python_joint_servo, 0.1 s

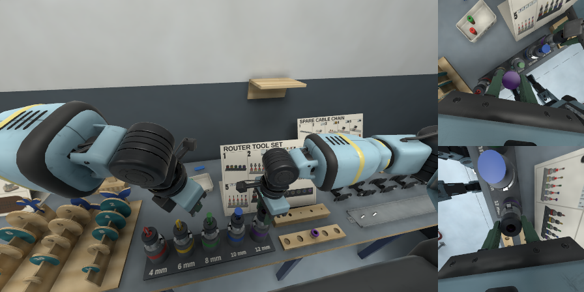R joints 106 51 -107 129 86 -78 166, 333 -204 152, 0 0 -100, 100 4 0, 41. L joints 115 25 -92 126 89 -76 57, 332 14 275, 23 -21 -95, -72 -70 -2, 33. Torso joints 513. Base. Head -10 36. Camera 105 -16 604, 80 -15 -58, -18 -98 0
right.servo_j([1.851, 0.883, -1.875, 2.251, 1.505, -1.360, 2.892])
right.gripper.move(0.041)
left.servo_j([2.001, 0.434, -1.607, 2.203, 1.549, -1.326, 0.998])
left.gripper.move(0.033)
torso.move(0.513)
base.move(0.000, 0.000, 0.000)
head.move(-0.179, 0.620)

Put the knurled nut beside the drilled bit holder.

right.servo_j([1.851, 0.880, -1.884, 2.246, 1.505, -1.354, 2.881])
right.gripper.move(0.004)
left.servo_j([1.996, 0.435, -1.610, 2.200, 1.548, -1.323, 0.995])
left.gripper.move(0.000)
torso.move(0.514)
